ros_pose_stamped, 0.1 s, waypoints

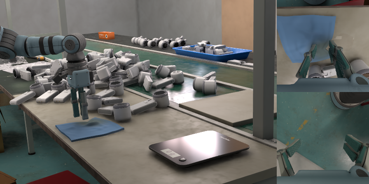R 429 -354 848, 0 0 -100, 0 100 0, 120. L 321 467 794, 2 1 -100, -70 71 0, 38. Camera 908 -738 1163, -30 93 -23, 95 29 -6
right_pose: {position: {x: 0.4295, y: -0.3541, z: 0.8481}, orientation: {x: 0.000, y: 1.000, z: 0.001, w: 0.001}}
right_gripper: {position: 0.1200}
left_pose: {position: {x: 0.3207, y: 0.4668, z: 0.7938}, orientation: {x: -0.379, y: 0.926, z: 0.002, w: 0.010}}
left_gripper: {position: 0.0376}

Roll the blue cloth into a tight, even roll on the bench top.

right_pose: {position: {x: 0.4297, y: -0.3544, z: 0.8485}, orientation: {x: 0.000, y: 1.000, z: 0.000, w: 0.001}}
left_pose: {position: {x: 0.3187, y: 0.4675, z: 0.7938}, orientation: {x: -0.378, y: 0.926, z: 0.005, w: 0.010}}
left_gripper: {position: 0.0347}
